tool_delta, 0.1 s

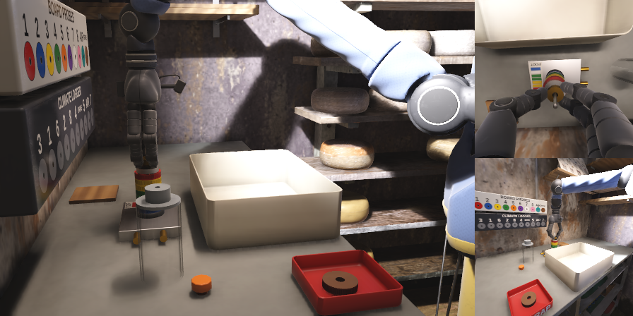R -189 211 871, 0 100 1, 9 1 -100, 19, tips 0 -22 177, 15 21 178, -15 20 178. Base. Camera 1222, 0 24 97, 100 1 0

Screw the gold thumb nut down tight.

R501500500500501545485t500513495i500493497m500492497 B500500500
